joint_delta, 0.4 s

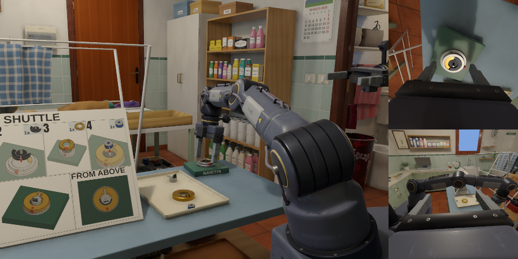R joints 25 16 17 103 57 90 57, 393 -109 352, -12 99 -7, 99 13 7, 110. L joints -7 80 -37 17 9 89 114, 689 216 53, -7 12 -99, -91 -42 1, 82. Torso joints 520. Base. Camera -419 523 385, 95 -23 -20, -23 -97 1

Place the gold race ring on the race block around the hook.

R500499500501500500500500 L448402492689495406495500 B500500500
